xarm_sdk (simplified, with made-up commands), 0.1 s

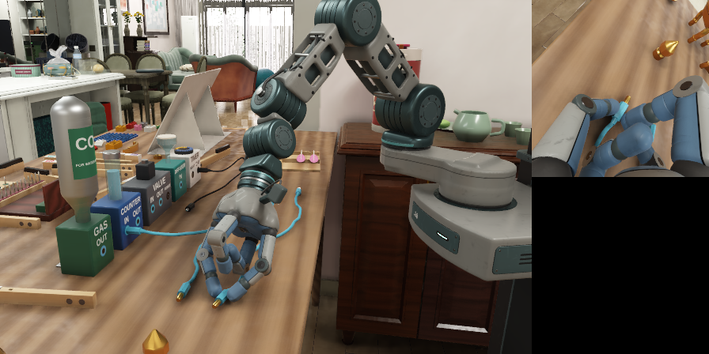R 583 203 18, 34 61 -72, 86 -51 -2, 10, tips 0 -15 158, 21 0 125, 0 14 158, 23 0 99. Base. Camera 616 820 380, -14 -95 -29, -99 15 0
arm.set_servo_cartesian([583.3, 203.3, 17.7, -178.3, -44.3, 58.0])
arm.set_gripper_position(53)
arm.move_thumb(0.0, -14.7, 158.2)
arm.move_index(21.0, 0.0, 124.5)
arm.move_middle(0.0, 14.3, 157.7)
arm.move_ring(23.4, 0.0, 98.5)
base.move(0.0, 0.0, 0.0)

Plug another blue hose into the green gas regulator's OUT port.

arm.set_servo_cartesian([564.7, 215.6, 17.6, -178.3, -44.3, 67.0])
arm.move_thumb(0.0, -19.8, 161.2)
arm.move_index(21.2, 0.0, 124.8)
arm.move_middle(0.0, 8.3, 156.7)
arm.move_ring(23.7, 0.0, 97.9)
base.move(0.2, 0.0, 0.0)
